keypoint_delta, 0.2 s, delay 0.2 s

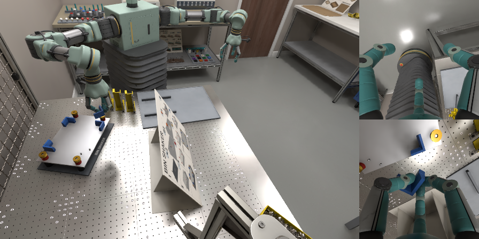R -299 580 650, 0 100 1, 84 -1 55, 7, tips 0 -17 146, 6 6 143, -6 6 143. L 371 588 1247, 1 100 0, 50 0 -86, 94, tips 0 55 146, 47 -27 147, -47 -27 147. Base. Camera 767, 4 69 72, 100 -6 0

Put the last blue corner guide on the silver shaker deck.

R451541404501499512496500485t500512494i492493494m508493494 L500500500498500504502500496i501500500m500500499 B500500500
